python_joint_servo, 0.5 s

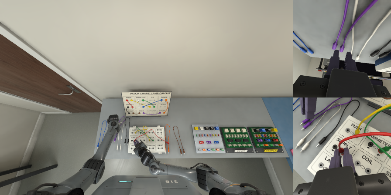R joints -4 15 -86 80 33 -27 15, 164 94 83, 47 47 -75, 71 -70 1, 10. L joints -4 6 -10 64 22 -99 -25, 213 293 46, -62 12 -78, -18 -98 0, 17. Torso joints 729. Base. Head 0 69. Camera 216 0 1016, 36 0 -93, 0 -100 0
right.servo_j([-0.075, 0.263, -1.509, 1.403, 0.569, -0.465, 0.263])
right.gripper.move(0.010)
left.servo_j([-0.069, 0.097, -0.170, 1.123, 0.386, -1.730, -0.435])
left.gripper.move(0.017)
torso.move(0.729)
base.move(0.000, 0.000, 0.000)
head.move(-0.001, 1.200)

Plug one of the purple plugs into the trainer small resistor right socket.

right.servo_j([-0.062, 0.254, -1.526, 1.364, 0.566, -0.449, 0.294])
right.gripper.move(0.000)
left.servo_j([0.018, 0.086, -0.226, 0.911, 0.522, -1.752, -0.545])
